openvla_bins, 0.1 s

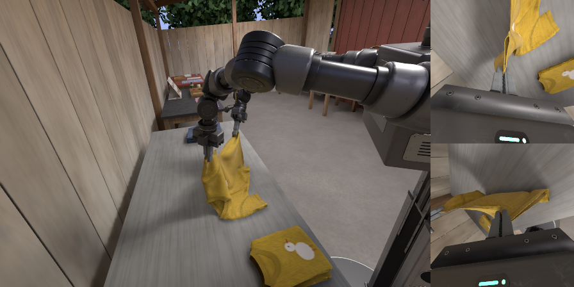R 106 -54 1059, -18 98 -12, 38 19 91, 3. L -27 57 788, 0 87 49, 85 26 -46, 3. Base. Camera 680, -9 -89 -45

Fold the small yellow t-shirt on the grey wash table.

129 128 127 128 128 128 1 129 128 128 128 128 128 1 128 128 128
